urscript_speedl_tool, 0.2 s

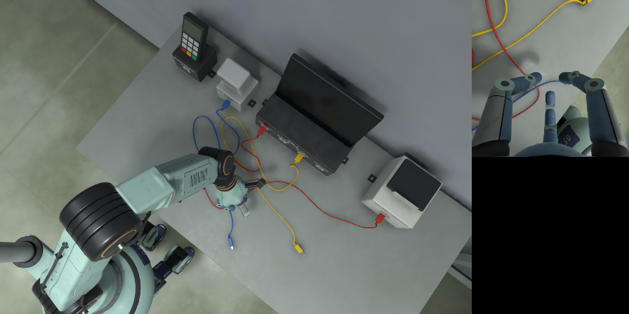R -10 1110 40, 24 89 -39, -44 -26 -86, 33, tips 0 -25 147, 21 12 146, -21 12 147. Base. Camera 1199, -2 99 17, 100 2 0

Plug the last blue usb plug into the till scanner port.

speedl(in_tool([-0.038, 0.070, 0.013, -0.73, 0.21, 0.71]), a=5)
rq_move(195)
set_thumb([0.000, 0.000, 0.000])
set_index([0.000, 0.000, 0.000])
set_middle([0.000, 0.000, 0.000])
set_base([0.000, 0.000, 0.00])
